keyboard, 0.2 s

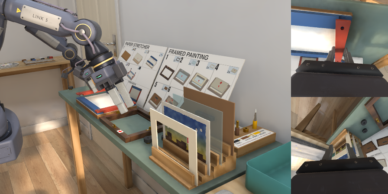R -68 257 729, 41 91 -11, 27 0 96, 42. L -285 381 1358, 36 91 21, -52 0 85, 27. Base. Camera 440, -2 31 95, 100 5 0

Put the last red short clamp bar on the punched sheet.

L> f4 w2 x27
